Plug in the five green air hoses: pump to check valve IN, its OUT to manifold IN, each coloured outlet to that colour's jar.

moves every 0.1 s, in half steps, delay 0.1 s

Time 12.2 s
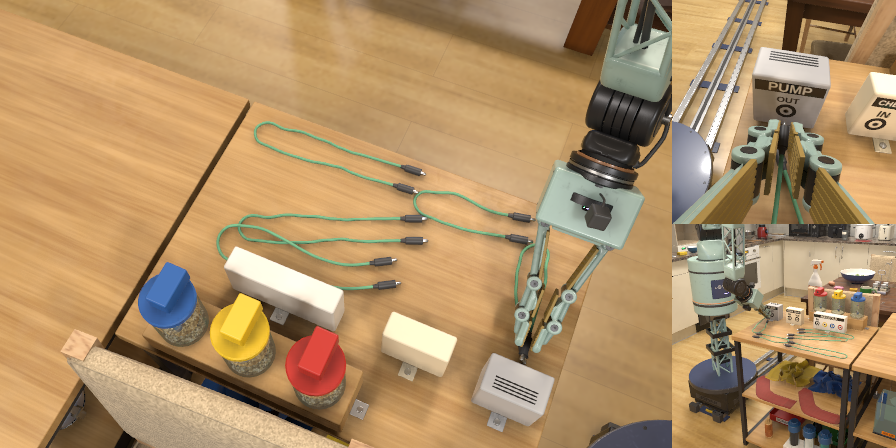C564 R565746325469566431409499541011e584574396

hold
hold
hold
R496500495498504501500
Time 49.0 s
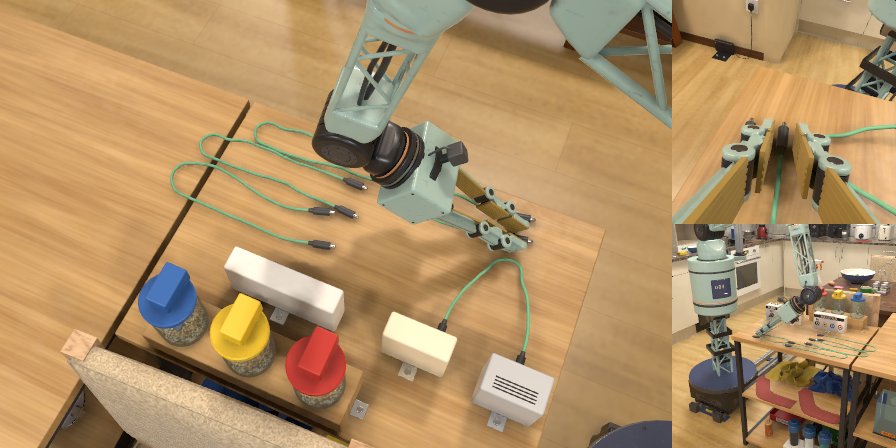C564 R564754369575563482477500403023e533590359

R498500501500500500476
hold
R500500500
hold
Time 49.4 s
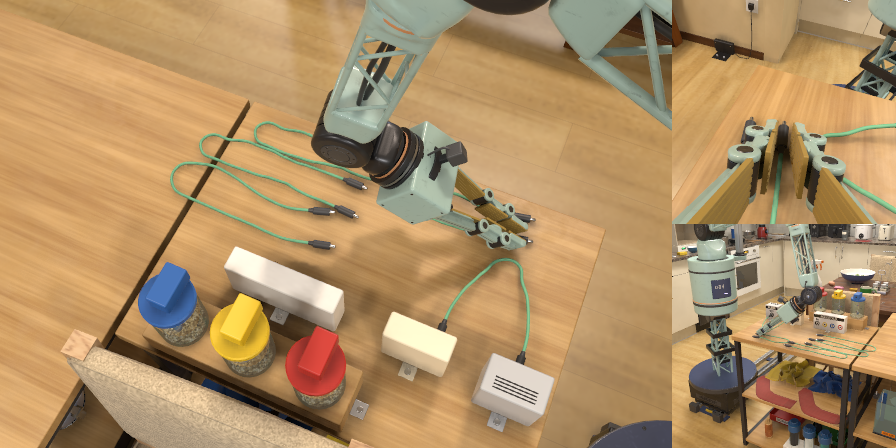C564 R564754369575563482477500403012e533590359

hold
hold
hold
hold
R495470504500502500500
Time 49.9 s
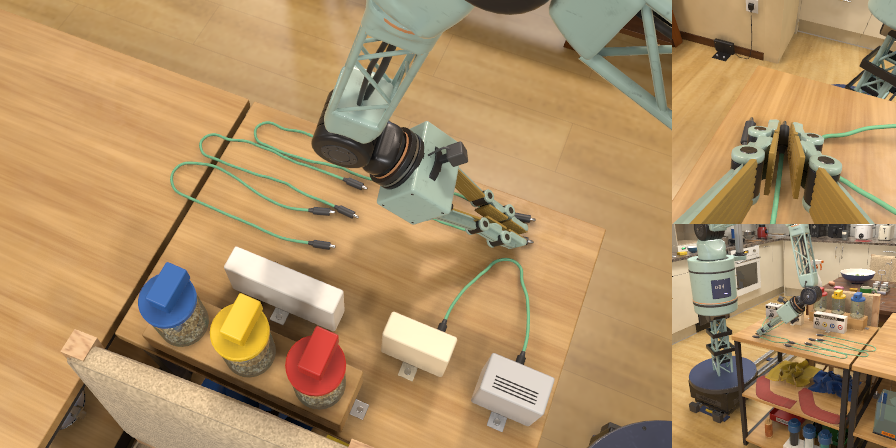C564 R564754369575563482477500403011e533590359

R488440507500508500500
R487416515501520502500
R489414520500532500500
R477426523497540499500
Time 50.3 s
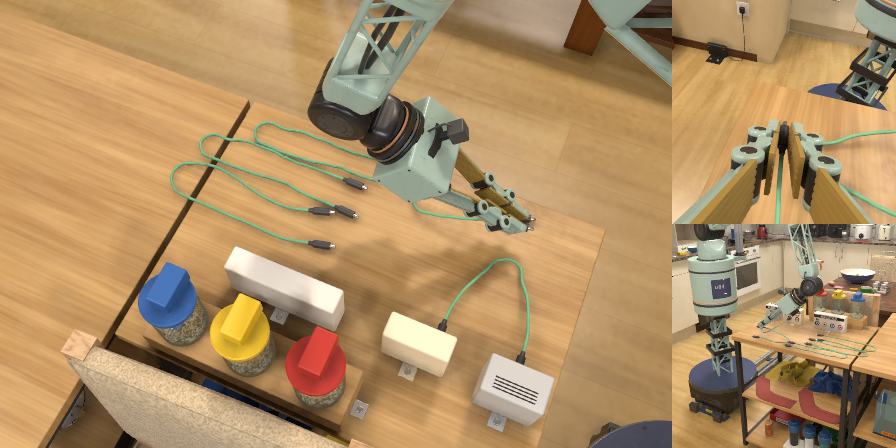C564 R562741371573565477469501405011e537581359

R462446519497542497500
R451464517497542497500
R446470517497542497500
R443474514497542499500
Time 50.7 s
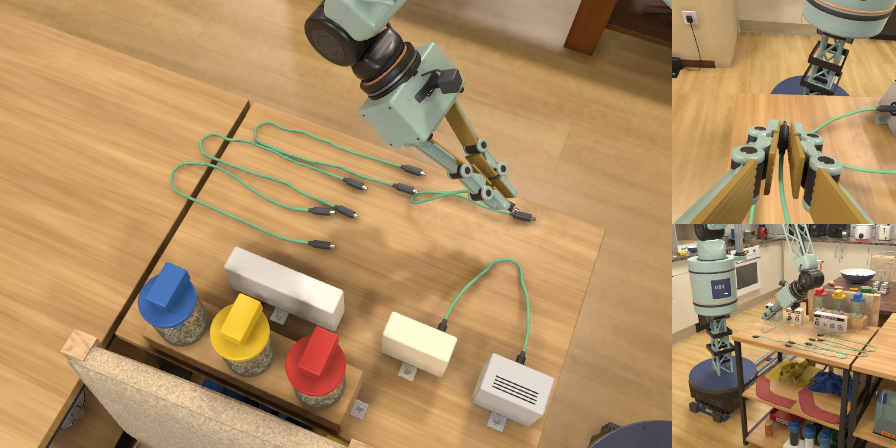C564 R553730375564564457443501418011e546577367

R440480513498542501500
R439484510498542501500
R437486510498544501500
R434488505498544501500
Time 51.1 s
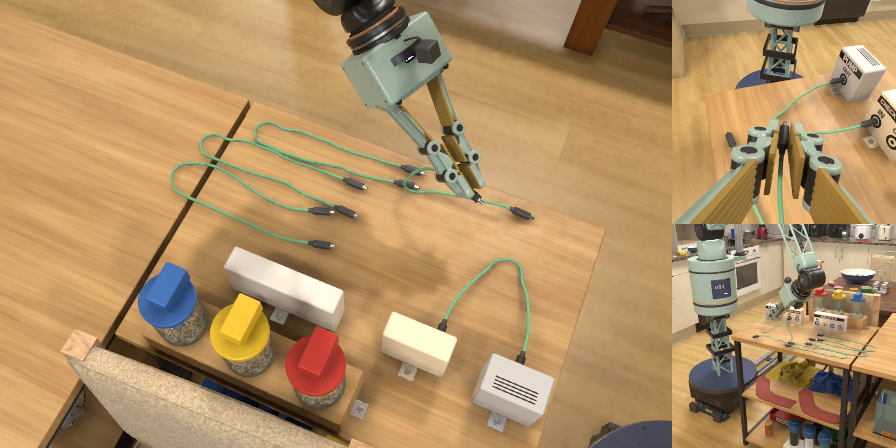C564 R541726378549564441422501437011e551580373

R435490500499544503500
R432496495499542503500
R431502491497542503500
R429510483497544503500
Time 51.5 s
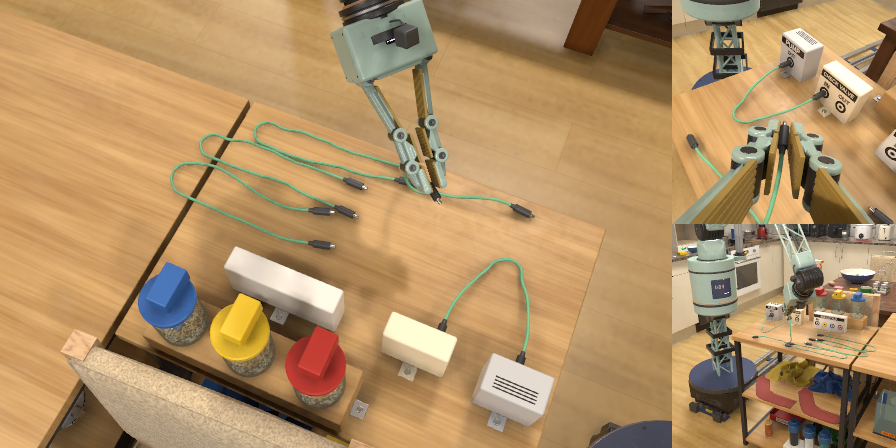C564 R527724378530564429408501462011e554582378

R433514477499544503500
R438520473499544503500
R443528470501544502500
R451536467501544502500
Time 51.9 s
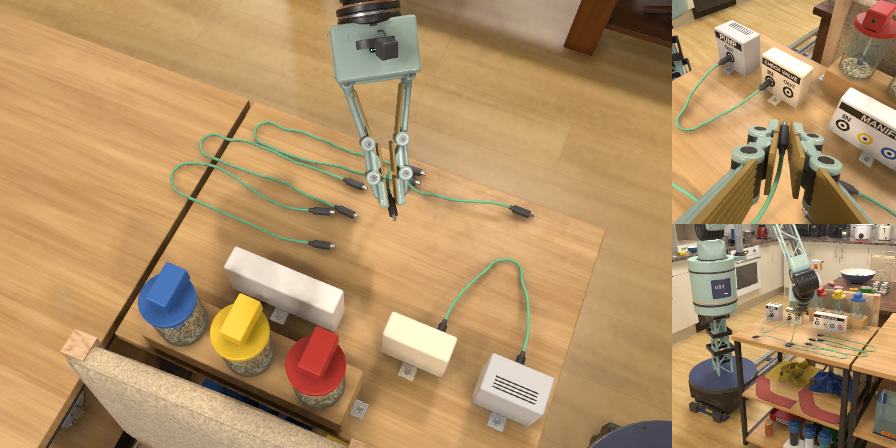C564 R513727373509563423401501489011e556584380

R455542463502544504500
R460550459502544504500
R465552456501544502500
R466554454501542502500
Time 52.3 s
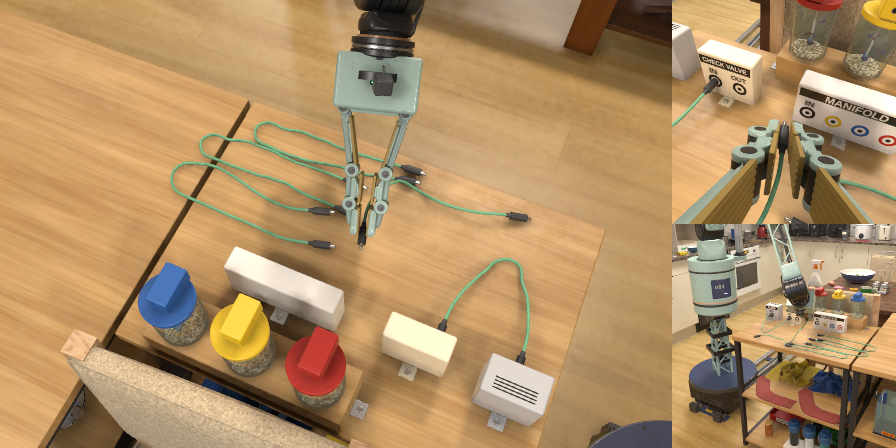C564 R504736365486563424402501519011e557583381

R469552455503538501500
R474544457503526501500
R482532464502514499500
R490518478
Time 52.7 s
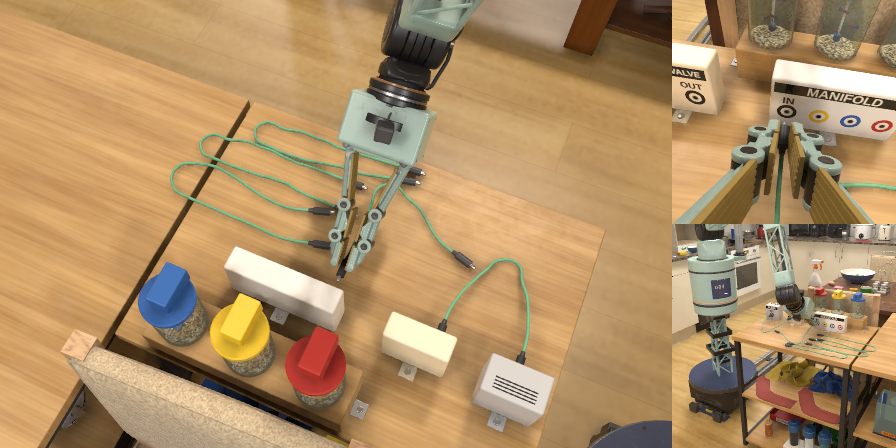C564 R498746356469563429408500540011e556584380

hold
R500500500
hold
hold
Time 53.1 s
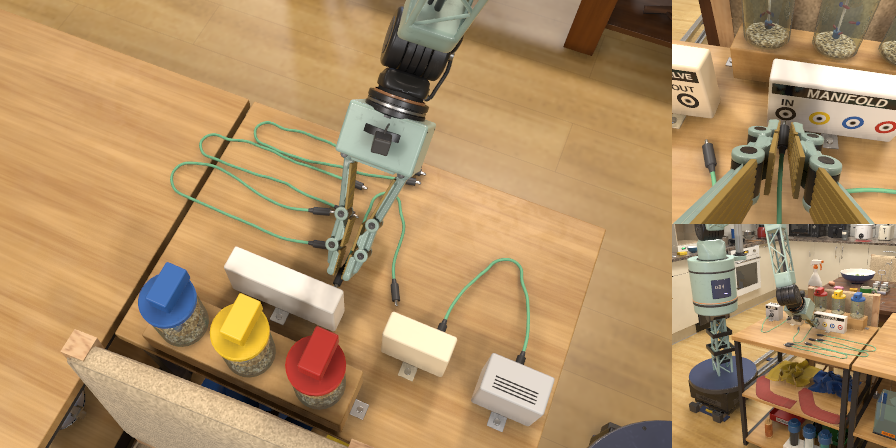C564 R497747354468564430409500541011e555585379

R499502494
R498502490501502502500
R495500489
R496498491
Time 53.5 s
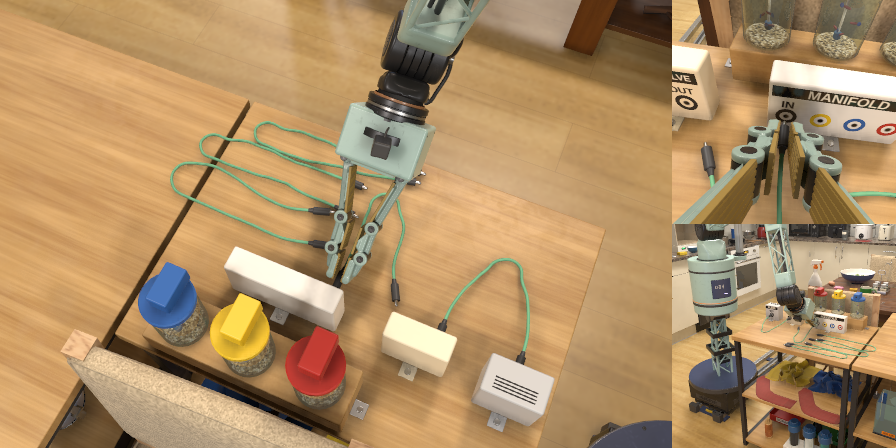C564 R497747353467563430409500542011e554584379

R495500489
R494502487
R494502487498500501500
R494502485496500502500
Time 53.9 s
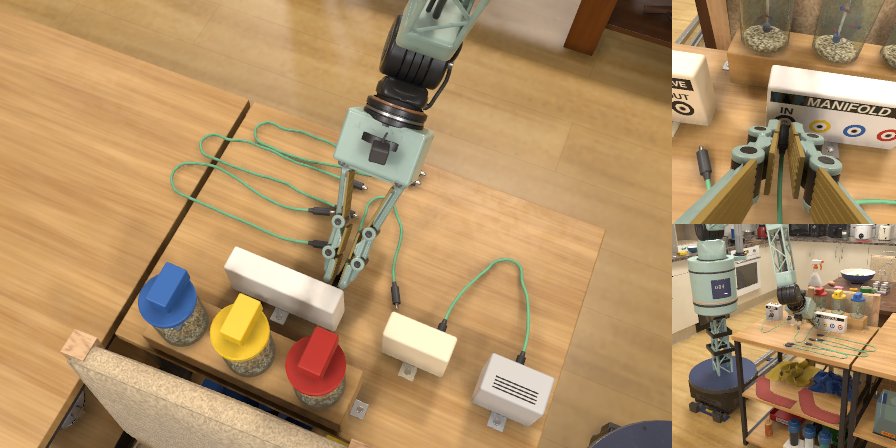C564 R496747351467564430409499542011e553584378

R493502484495500502500
R491502480
R490504478495500502500
R489504474495500502500
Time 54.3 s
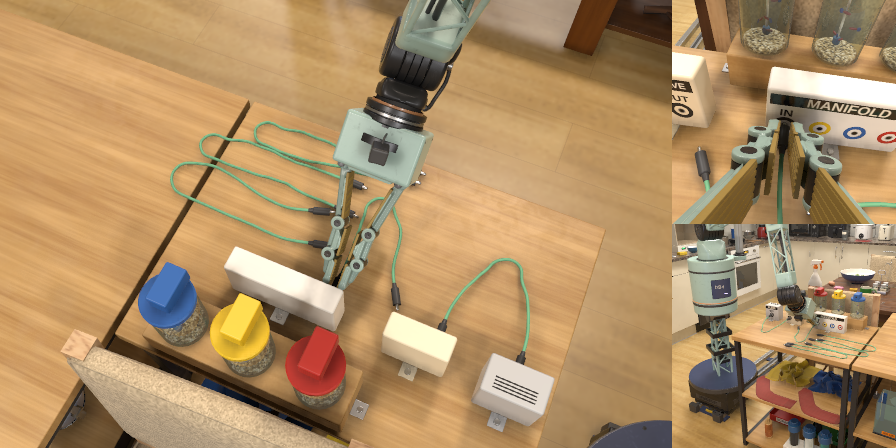C564 R496747350467563429409499542011e553584378

R488504473493500503500
R486506469
R487504471
R489504474
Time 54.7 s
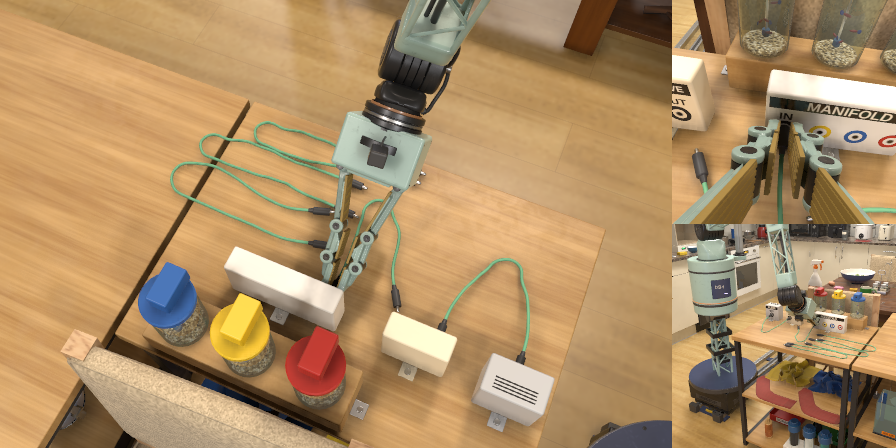C564 R495747349467562429409499542011e552585377

R493502484496500502500
R497500493498500501500
R499500498500500500500
R501500502
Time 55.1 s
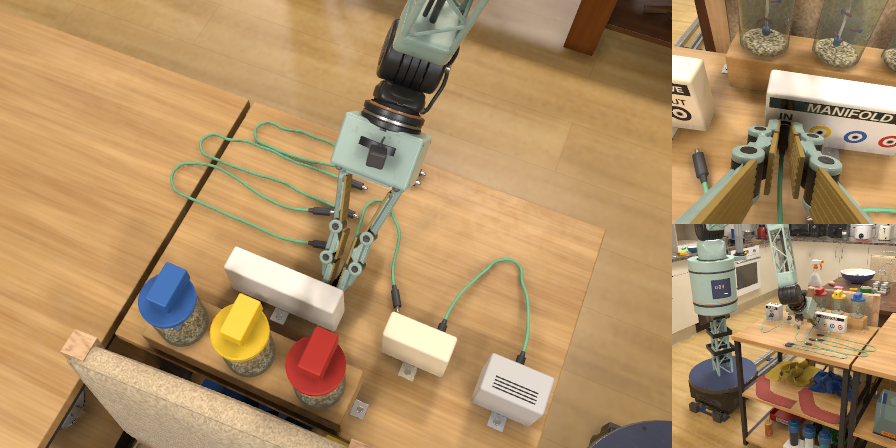C564 R495747349468563430409499542011e552584377

R500500500498500501500
R500500500
hold
hold
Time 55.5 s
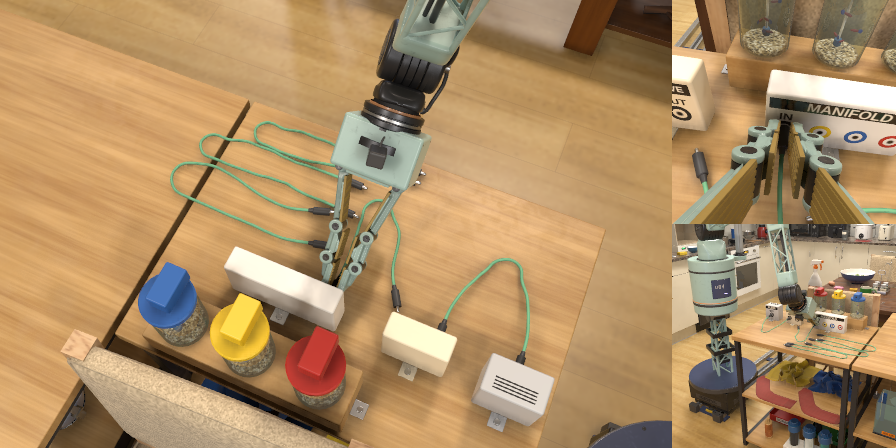C564 R495747349467563430409499542011e552584377

R501500502500500500511
hold
hold
hold
R502490505
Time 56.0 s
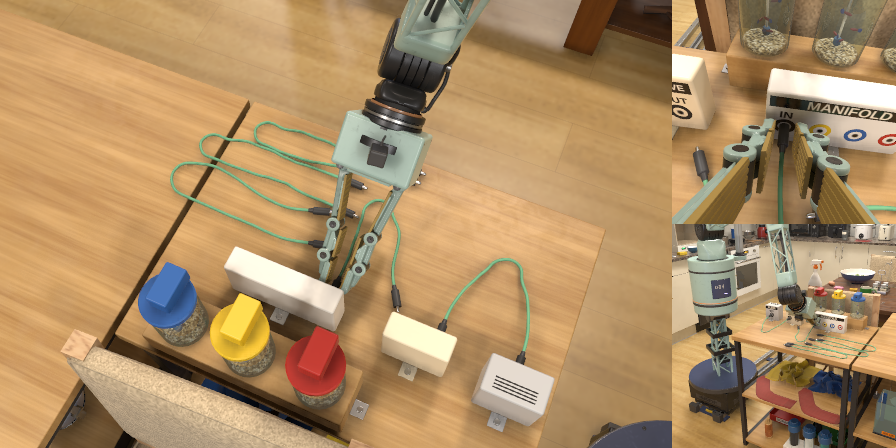C564 R496747350467563430409499542022e553584377

R510472518
R520456531500496500534
R532452538500486500500
R539466533499476498500
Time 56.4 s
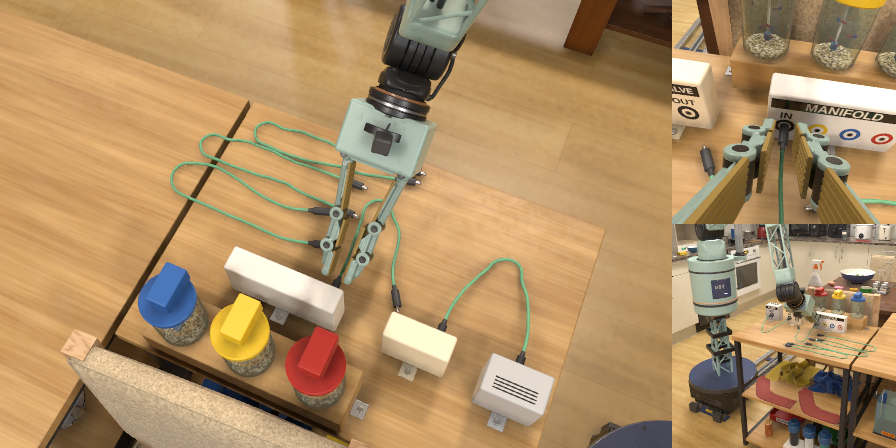C564 R498742353468563430409499541023e556580378

R541486519497468499500
R539506505497462499500
R540512498497460499500
R540510498497460499500
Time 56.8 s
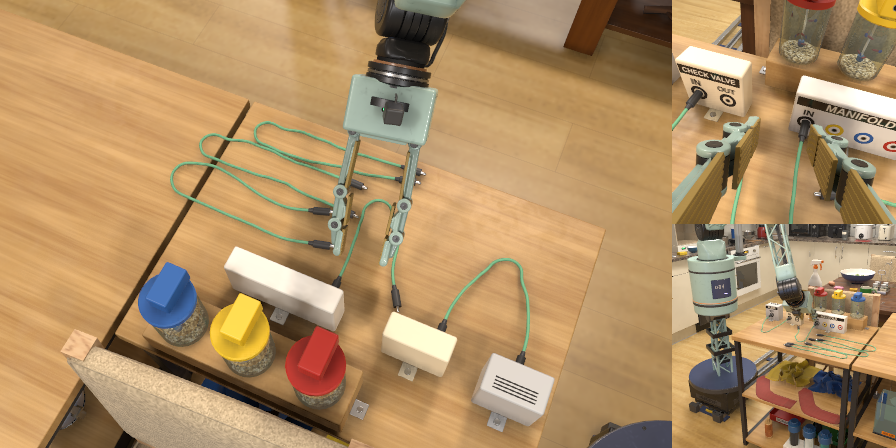C564 R506738358482563424402499522056e557581380

R539510500497462499500
R533510501499466498500
R526508499499474498500
R514506498499484498500
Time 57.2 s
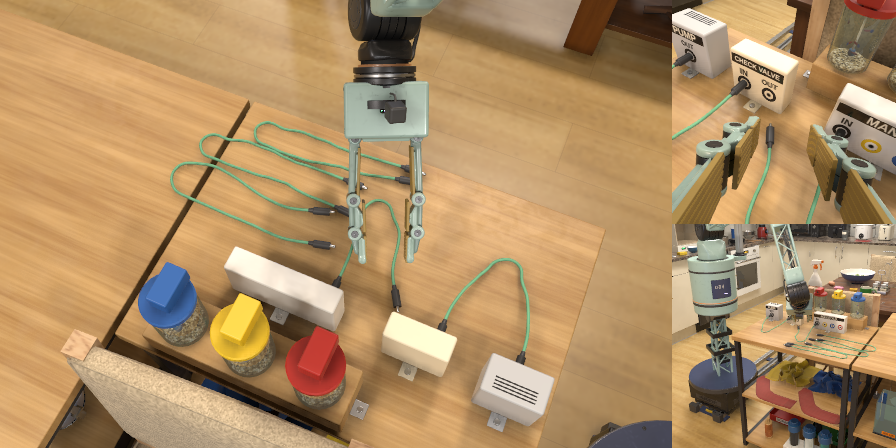C564 R514740358502562421400499496056e553586379

R506504499499492498500
hold
R500500500
hold
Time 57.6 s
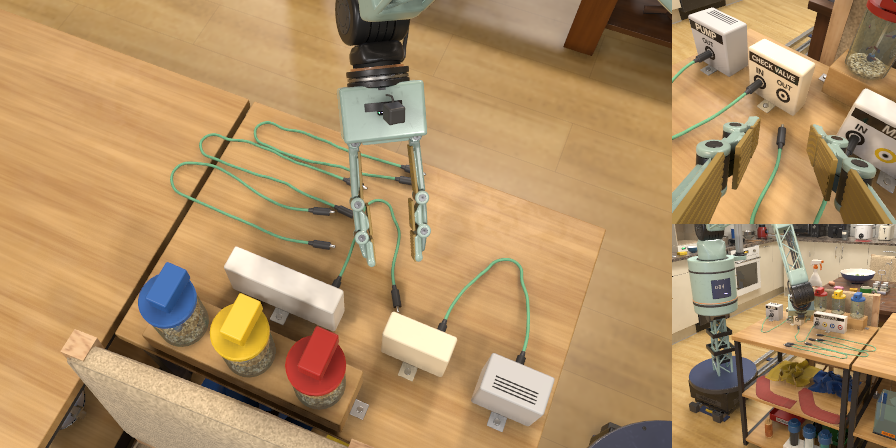C564 R516740358509562422401500489056e551588378

hold
R502522484501500502468
R504544470
R505554461
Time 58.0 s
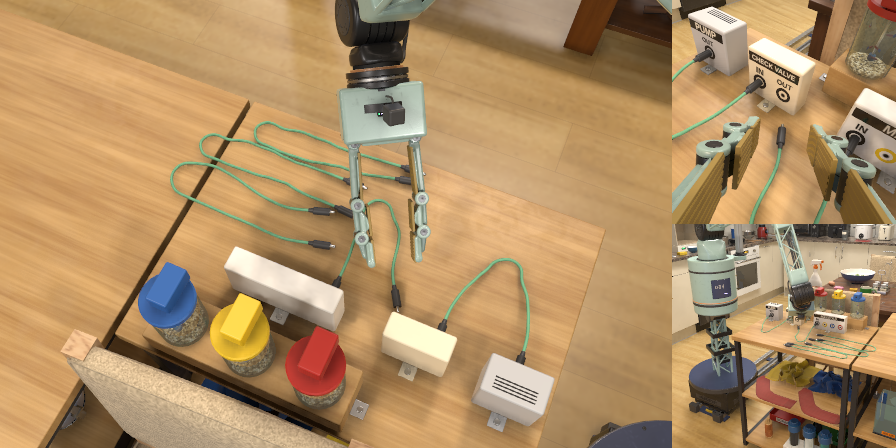C564 R516742357508562422401499489056e551589378

R503546468
R504534474
R501524482
R501514488
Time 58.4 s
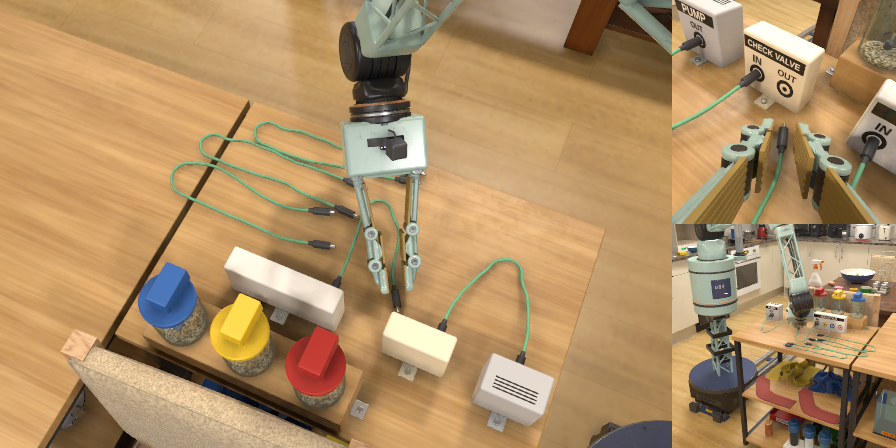C564 R517752350509561422401499489024e548595377

R501508493
R500506496
hold
hold
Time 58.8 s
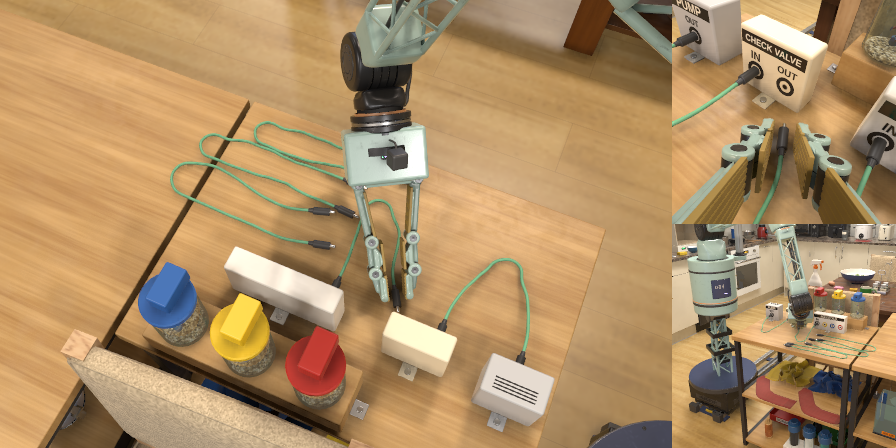C564 R517754348508562422401499489024e547596376

R502500499500498500476
hold
hold
hold
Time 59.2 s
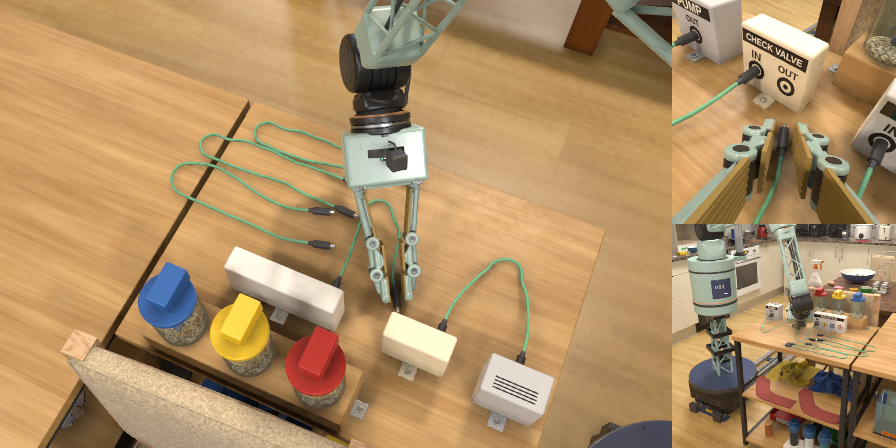C564 R517754347509562422401499488015e546596376

hold
hold
hold
hold
